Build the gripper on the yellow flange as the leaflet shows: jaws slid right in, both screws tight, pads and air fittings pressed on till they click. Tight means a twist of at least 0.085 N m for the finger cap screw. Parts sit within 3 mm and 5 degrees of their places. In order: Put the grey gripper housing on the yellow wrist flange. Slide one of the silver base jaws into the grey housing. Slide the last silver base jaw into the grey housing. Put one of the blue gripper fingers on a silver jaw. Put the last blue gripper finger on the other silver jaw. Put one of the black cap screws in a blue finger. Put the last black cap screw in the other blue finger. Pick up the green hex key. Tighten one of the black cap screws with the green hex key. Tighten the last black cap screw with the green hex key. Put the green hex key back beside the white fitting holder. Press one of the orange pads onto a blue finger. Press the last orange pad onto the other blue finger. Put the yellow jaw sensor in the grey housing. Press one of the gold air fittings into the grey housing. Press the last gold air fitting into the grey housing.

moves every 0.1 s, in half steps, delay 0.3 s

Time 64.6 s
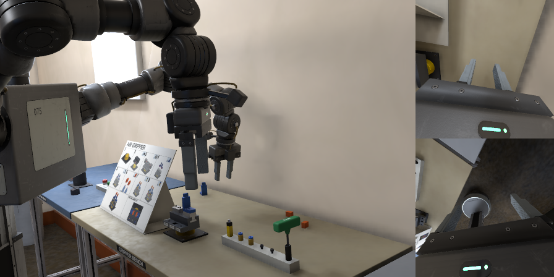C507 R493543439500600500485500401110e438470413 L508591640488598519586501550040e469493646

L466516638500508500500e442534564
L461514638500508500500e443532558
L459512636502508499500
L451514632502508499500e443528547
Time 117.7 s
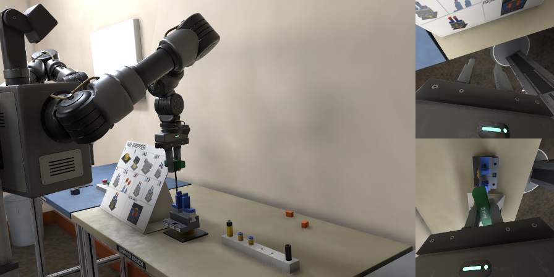C507 R469572598500600500444500417022e495469551 L390569633500600500509500400043e348475670

R500508500500446500500
R500514500e495502509
R500518500500494500500e496506510
R500512500e498504506
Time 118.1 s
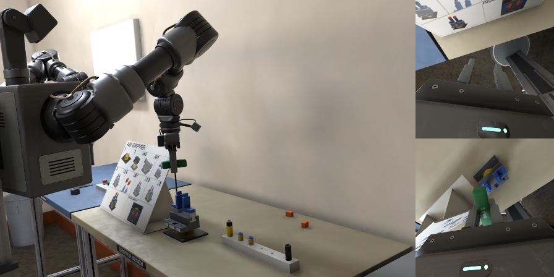C507 R468572597500600500520500402022e494468551 L390569633500600500509500400043e349475670

Re500504503
hold
R500500500501500499500
hold
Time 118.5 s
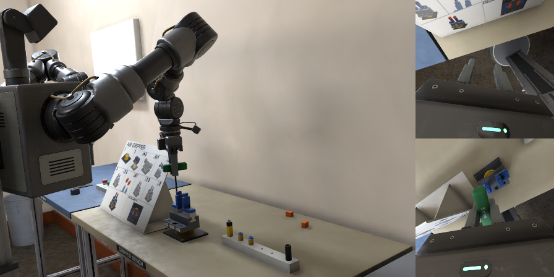C507 R468575597500600500529500404022e494469553 L390569633500600500509500400043e349475670

hold
hold
R501502501500546500500
R500502503500590500500
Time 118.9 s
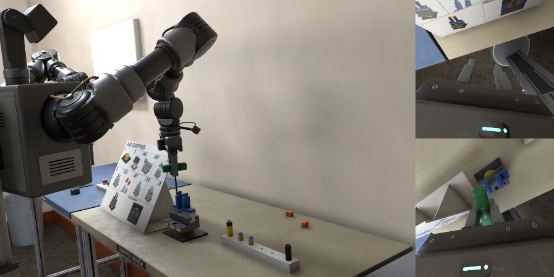C507 R468575597500600500529500404022e494469553 L390569633500600500509500400043e349475670

R502502504501622501500
R502502504501626501500e508514499
R503502503501626501500
R503502503500626500500
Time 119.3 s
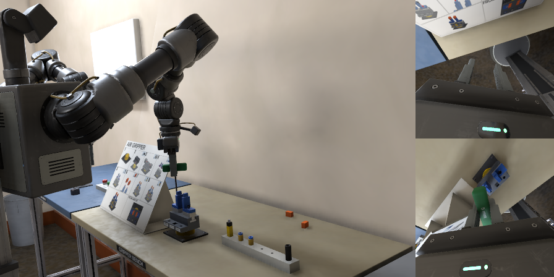C507 R468575597500600500493500400022e495470553 L390569633500600500509500400043e349475670

R503502503500626500500
R503502503500626500500e508514499
R504502501501626499500
R504502501501626499500
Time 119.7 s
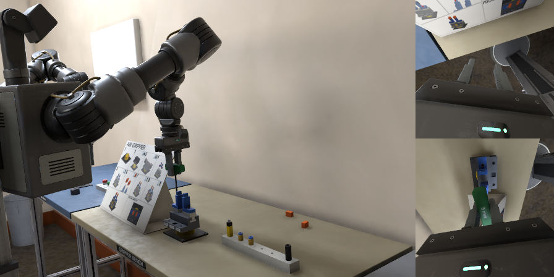C507 R469575598500600500422500437022e497473552 L390569633500600500509500400043e349475670

R504502498501626499500
R504502498501626501500e510512495
R504502498501626501500
R504502498500626500500
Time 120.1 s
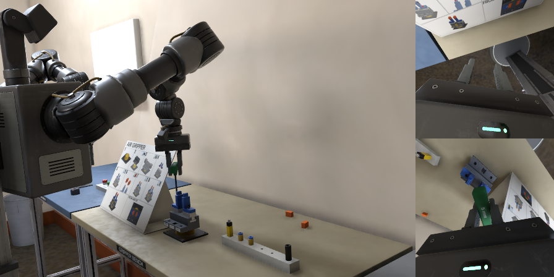C507 R469575598500600500401500514022e498475552 L390569633500600500509500400043e348475670

R503502497500626500500
R503502497500626500500e508512497
R501502496500626500500
R501502496500624500500
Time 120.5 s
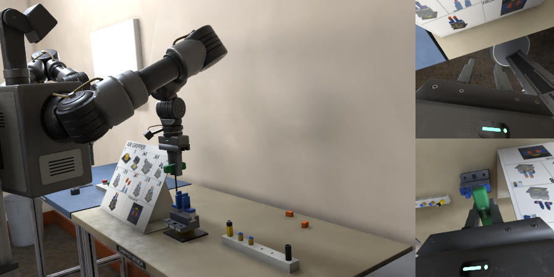C507 R470575597500600500443500583022e500478551 L390569633500600500509500400043e349475670

R498502496500626500500e507512498
R498502496500626500500
R497502497500626500500
R497502497500626500500e504512501
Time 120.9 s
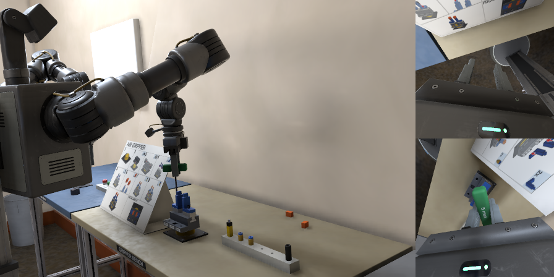C507 R470575597500600500522500598022e502480551 L390569633500600500509500400043e349475670

R497502497500626500500
R496502499500626500500
R497502500501628501500e503510500
R497502500501618501500
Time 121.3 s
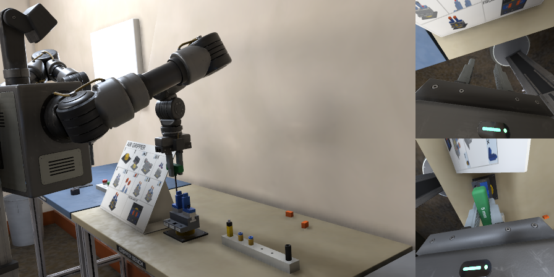C507 R470575596500600500586500550022e503483550 L390569633500600500509500400043e349475670

R497502500501580501500
R499502501500536500500
R500502500
hold
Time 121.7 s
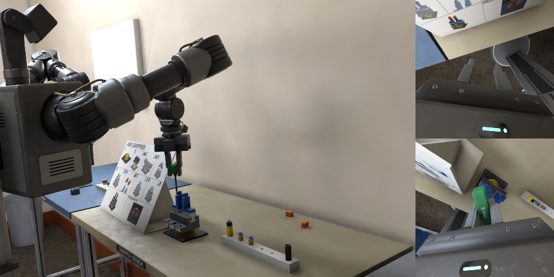C507 R469575596500600500596500474022e504484550 L390569633500600500509500400043e349475670

hold
R500488500500492500500
R500478500500478500500
R503476500500438500500
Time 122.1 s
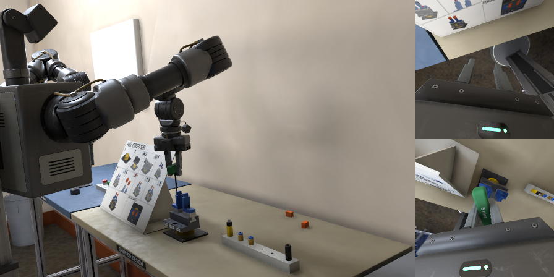C507 R469575596500600500594500466022e504485551 L390569633500600500509500400043e348475670

R501488499500398500500
R503498500500374500500e496484496
R504500501500370500500
R506500502501368499500
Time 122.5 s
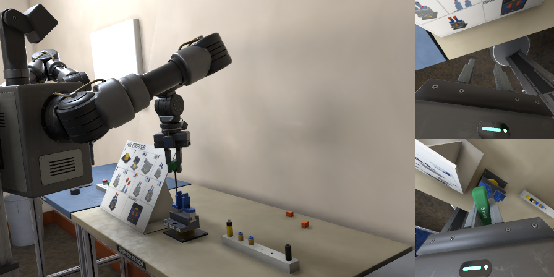C507 R469572596500600500600500490022e503483550 L390569633500600500509500400043e348475670

R503498503501368499500
R503500503501366499500e493488502
R501500501499368499500
R500500503499368499500
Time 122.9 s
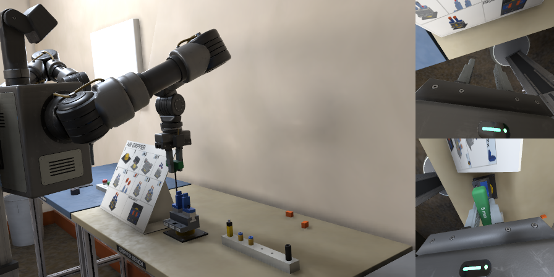C507 R470572596500600501573500568022e503480549 L390569633500600500509500400043e348475670

R499498504500368500500e489484504
R500498506500368500500
R499498504500366500500
R497500503500366500500
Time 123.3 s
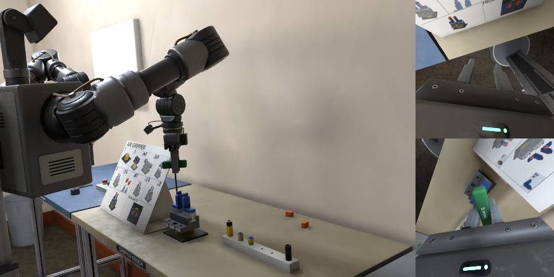C507 R470572597500600500495500600022e501478550 L390569633500600500509500400043e348475670

R497500503500368500500e489484504
R497500503501366499500
R496498502501366499500
R494500500500368500500
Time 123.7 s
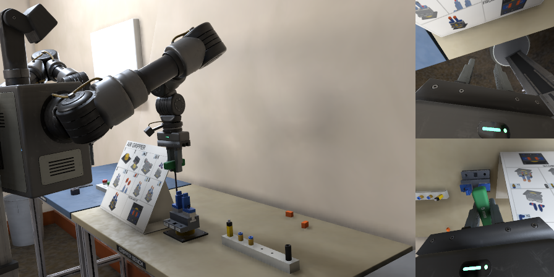C507 R470572598500600500421500561022e500476550 L390569633500600500509500400043e348475670

R496498499500368500500e487482502
R497500497500368500500
R497498497500368500500
R496500496500368500500
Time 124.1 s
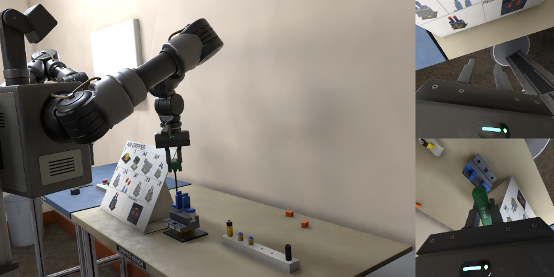C507 R469572598500600500402500478022e498473551 L390569633500600500509500400043e348475670

R496500496499366499500e487484502
R498500496499366499500
R498500496499372499500
R500502497500408500500
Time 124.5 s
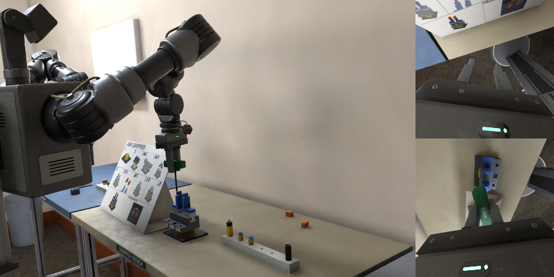C507 R468572598500600501453501412022e496471551 L390569633500600500509500400043e349475670

R500508497500448500500
R501514499500480500500
R500518500
R500514500
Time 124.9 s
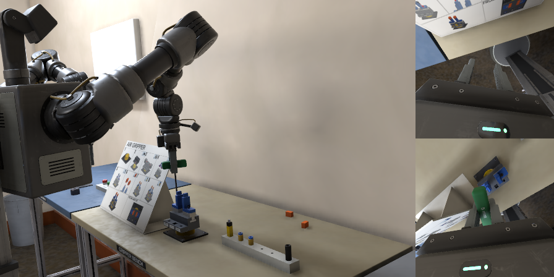C507 R468572597500600500523500403022e494468551 L390569633500600500509500400043e348475670

R500506500500500500500
hold
hold
R500502503500546500500e500502503
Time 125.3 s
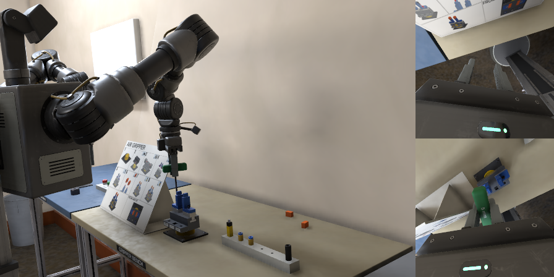C507 R468575597500600500528500404022e495470553 L390569633500600500509500400043e348475670

R500502503500590500500
R502502504500622500500
R502502504503626500500e508512499
R503502503501628501500
R503502503503626500500
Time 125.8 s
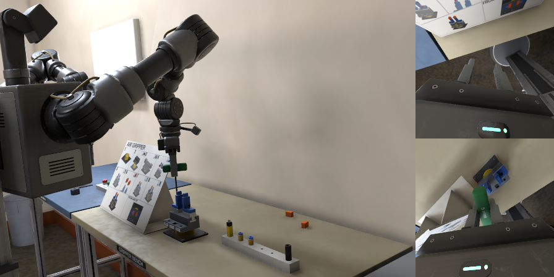C507 R468575597500600500503500400022e495471553 L390569633500600500509500400043e348475670

R503502503500626500500
R503502503500626500500e507510498
R504502501500626500500
R504502501501626499500
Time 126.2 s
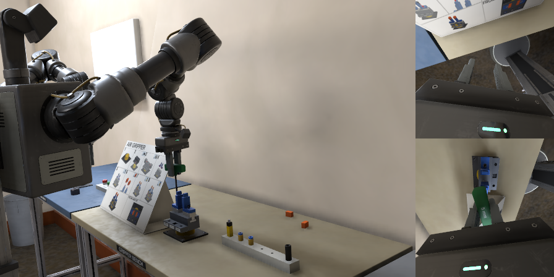C507 R469575598500600500429500430022e497473552 L390569633500600500509500400043e349475670

R503502500501626499500
R504502498503626500500e510512495
R504502498501626501500
R504502498501626501500
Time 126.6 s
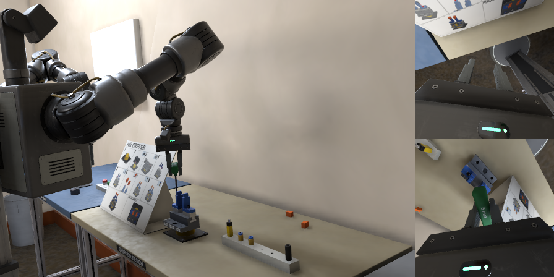C507 R469575598500600500400500504022e498476552 L390569633500600500509500400043e348475670

R503502497500626500500
R503502497500626500500e507512498
R501502496500626500500
R500502497500626500500
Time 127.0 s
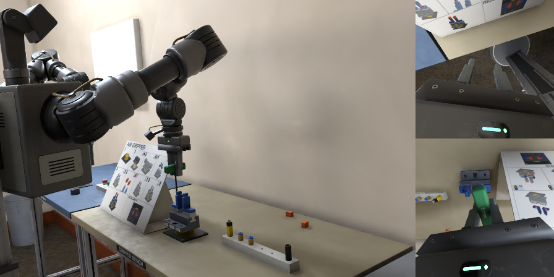C507 R470575597500600500435500576022e500478551 L390569633500600500509500400043e348475670

R498502496500624500500
R498502496500626500500e504508498
R497502497500626500500
R497502497500626500500
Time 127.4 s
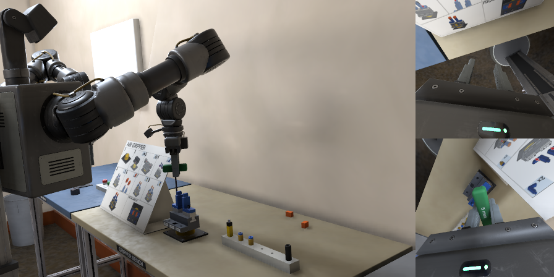C507 R470575597500600500512500599022e502481550 L390569633500600500509500400043e349475670

R496502499500626500500
R496502499500626500500e504510501
R497502500501626501500
R497502500501618501500
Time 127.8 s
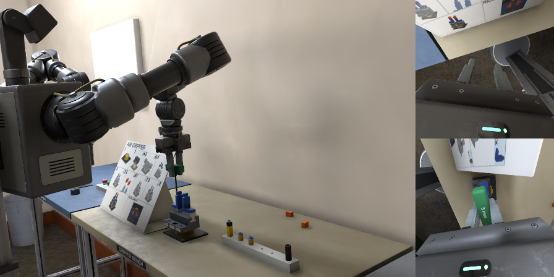C507 R470575596500600500581500558022e503483550 L390569633500600500509500400043e348475670

R497502500500580500500
hold
R500502500500508500500
R500502500
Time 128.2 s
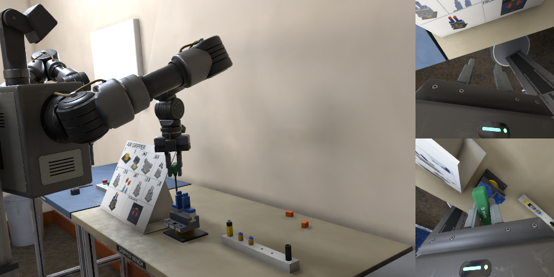C507 R469575596500600500598500482022e504485551 L390569633500600500509500400043e348475670

hold
R500496500500494500500
R500482500500486500500
R500476500500460500500
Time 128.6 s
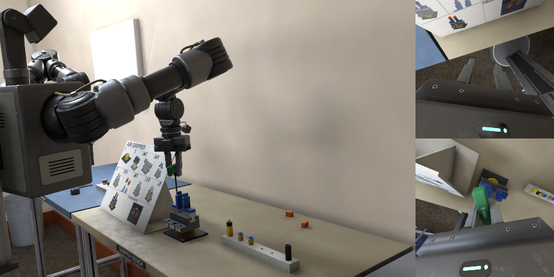C507 R469575596500600500594500465022e504486551 L390569633500600500509500400043e348475670

R503482500501418499500e495476493
R503494497500384500500e494478495
R504498498500370500500
R504500501500368500500
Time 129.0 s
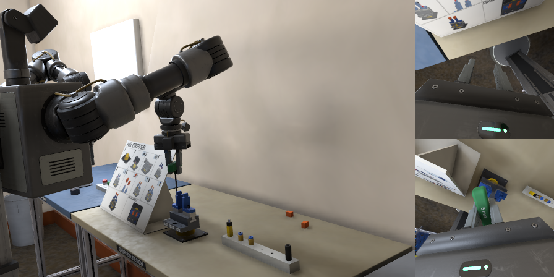C507 R469573596500600500597500475022e504484550 L390569633500600500509500400043e348475670

R504500504501368499500
R504500504500368497500e493488502
R502498504500366497500
R500498503499366499500e490486505
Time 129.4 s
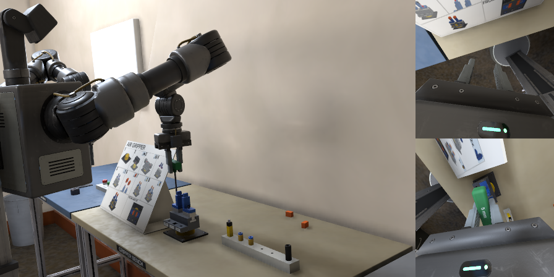C507 R470572596500600500586500551022e503481549 L390569633500600500509500400043e348475670

R499498504500366500500
R500500503500366500500e490482502
R499500504500368500500
R499500504500366500500
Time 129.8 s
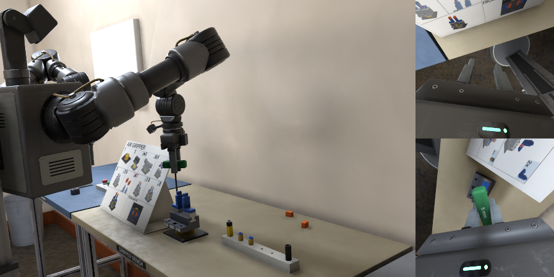C507 R470572597500600500517500599022e502479550 L390569633500600500509500400043e348475670

R497500503500368500500
R497498503500368500500e489484504
R496498502500368500500
R494498500500368500500
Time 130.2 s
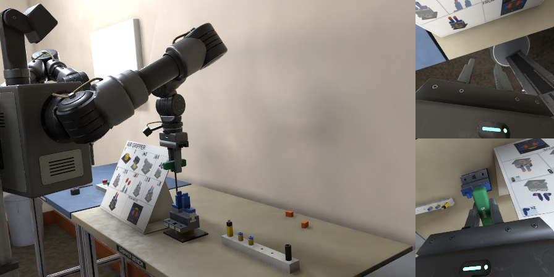C507 R470572598500600500436500576022e500476550 L390569633500600500509500400043e348475670

R496500499500366500500
R496500499501366499500e487484502
R497500497500368500500
R497500497500366500500
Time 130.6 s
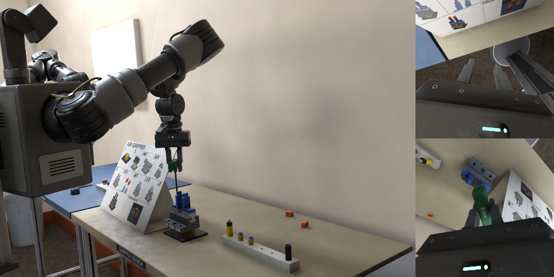C507 R469572598500600500400500501022e498474551 L390569633500600500509500400043e349475670

R496500496500366500500e487484502
R497498497500366500500
R498498496500368500500
R500502494500390500500
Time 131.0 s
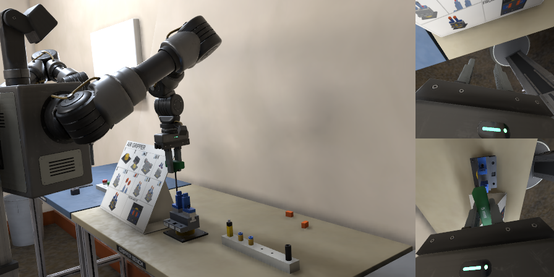C507 R469572598500600500435500424022e496471551 L390569633500600500509500400043e348475670

R500506497500428500500
R501512499500466500500
R500516500
R500516500
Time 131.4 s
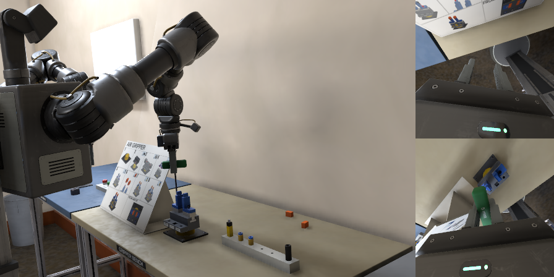C507 R468572597500600500513500401022e495469551 L390569633500600500509500400043e348475670

hold
R500504500501500499500
hold
hold
